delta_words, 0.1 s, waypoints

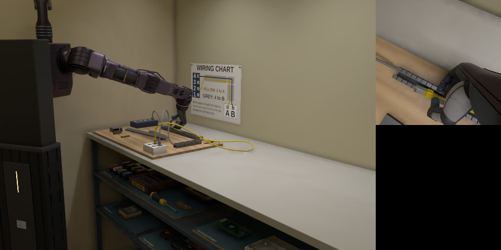R -86 400 1929, -71 70 -7, 60 66 45, 5, tips 15 26 91, 15 51 91, 5 36 62, -8 34 55, -18 33 50. Base. Camera 1287, 0 20 98, 100 0 0

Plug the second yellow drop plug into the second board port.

R tipaway 1 tipright 1 open 6t499496500i498510502m500500499r500500500l500500500 B500500500
